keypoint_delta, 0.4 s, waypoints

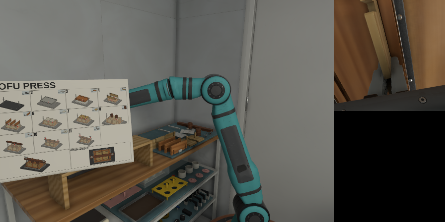R -340 434 969, -2 100 1, 77 2 -63, 8. Base. Camera 489, 0 22 98, 100 -1 0

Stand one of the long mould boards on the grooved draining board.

R504501497502500498491501507 B500500500
